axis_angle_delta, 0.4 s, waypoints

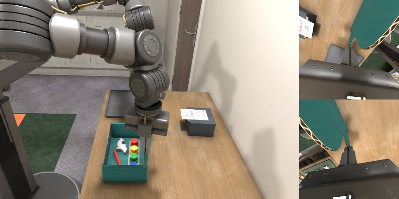R 647 -153 193, 0 -1 -100, 100 4 0, 2. L 573 132 193, 0 1 -100, -89 -45 0, 2. Base. Camera 738 -607 644, -16 83 -53, 97 22 5

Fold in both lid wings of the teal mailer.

right position: -1.5 0.2 0.0; rotation: -0.05 0.01 -1.00 17.8; gripper: 0.4
left position: -1.2 -0.9 0.0; rotation: 0.02 0.03 1.00 17.7; gripper: 0.4
base: 0.0 0.0 0.0
